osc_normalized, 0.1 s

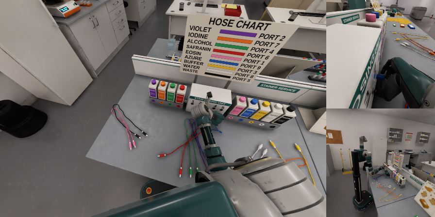R 407 -438 852, 41 -33 -85, -63 -78 -1, 12, tips 18 28 106, 17 66 107, 7 43 75, -10 40 68, -21 39 59. Base. Head -15 56. Camera 120 -22 1513, 54 -14 -83, -26 -97 0

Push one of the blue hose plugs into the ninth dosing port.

[-0.031, 0.019, 0.062, 0.000, 0.000, 0.000, 0.75, 0.000, 0.000, 0.000, 0.000, 0.000, 0.000, 0.000, 0.000, 0.000, 0.000, 0.000, 0.000, 0.000, 0.000, 0.000, 0.000, 0.000, 0.000, 0.000, 0.000]
